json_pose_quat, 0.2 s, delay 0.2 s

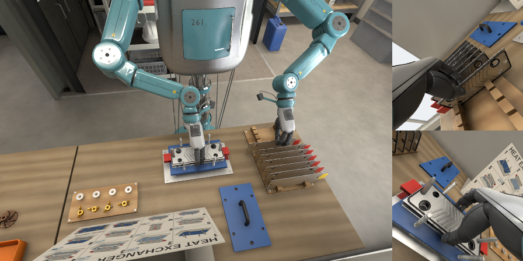R 485 -97 74, 1 -3 -100, 100 1 1, 71, tips 16 4 125, 24 90 125, 6 90 125. L 475 236 79, 11 0 -99, -99 -1 -11, 4, tips 16 -41 125, 24 -61 125, 6 -60 125. Base. Camera 885 -176 733, -61 11 -79, 16 99 2
{"right": {"position": [0.485, -0.097, 0.074], "rotation": [0.013, 0.703, 0.711, -0.009], "gripper": 0.071, "thumb": [0.016, 0.004, 0.125], "index": [0.024, 0.090, 0.125], "middle": [0.006, 0.090, 0.125]}, "left": {"position": [0.475, 0.236, 0.079], "rotation": [0.039, -0.711, 0.701, -0.039], "gripper": 0.004, "thumb": [0.016, -0.041, 0.125], "index": [0.024, -0.061, 0.125], "middle": [0.006, -0.060, 0.125]}, "base": [0.000, 0.000, 0.000]}

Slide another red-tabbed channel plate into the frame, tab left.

{"right": {"position": [0.484, -0.097, 0.072], "rotation": [0.013, 0.703, 0.711, -0.008], "gripper": 0.056, "thumb": [0.016, 0.023, 0.124], "index": [0.023, 0.080, 0.126], "middle": [0.006, 0.080, 0.124]}, "left": {"position": [0.476, 0.236, 0.078], "gripper": 0.000, "thumb": [0.018, -0.058, 0.117], "index": [0.022, -0.050, 0.122], "middle": [0.005, -0.051, 0.122]}}
